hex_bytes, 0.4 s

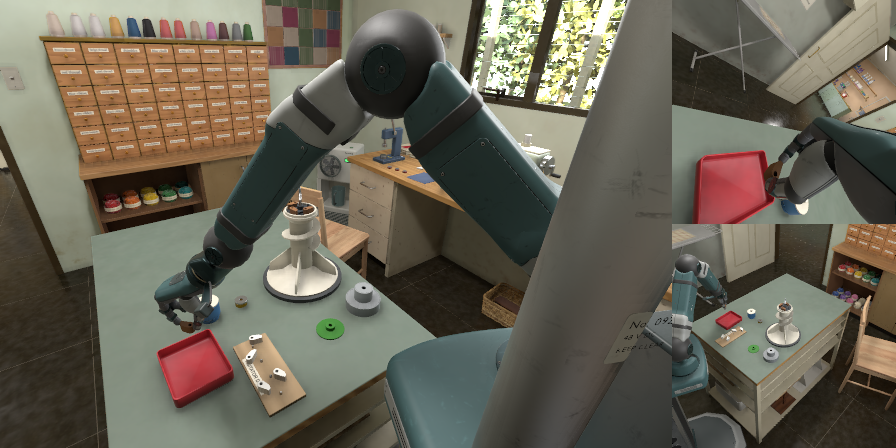R -284 482 498, -2 99 14, -98 -5 20, 15, tips 15 26 124, 15 67 125, 7 44 70. Base. Camera 635, 1 46 89, 100 -2 0

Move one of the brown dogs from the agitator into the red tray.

88F7C4BF3800800800FEB800800800800800800800800800800800800
